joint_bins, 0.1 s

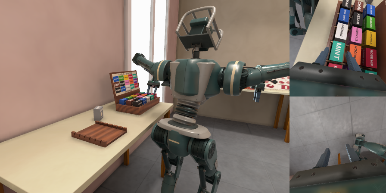R joints 116 59 -116 105 -79 84 118, 447 -301 151, 0 -1 -100, -97 -25 0, 51. L joints -28 112 1 95 -59 100 -163, 261 481 116, -62 -14 -77, -23 97 0, 55. Torso joints 346. Base. Camera -906 -362 405, 77 60 -22, 62 -78 2

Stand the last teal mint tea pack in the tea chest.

128 128 128 128 128 128 128 118 137 132 129 127 133 138 129 162 128 128 128 128
